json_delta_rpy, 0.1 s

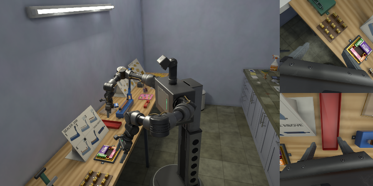R 535 -371 146, 12 -7 -99, -38 -93 2, 71. L 558 279 205, 48 2 -88, 3 -100 0, 109. Base. Camera 659 1259 1076, -24 -88 -41, -96 29 -6

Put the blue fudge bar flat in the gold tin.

{"right": {"position": {"x": -6.6, "y": -20.9, "z": -0.7}, "rotation": {"roll": -1.2, "pitch": 0.0, "yaw": -4.1}}}
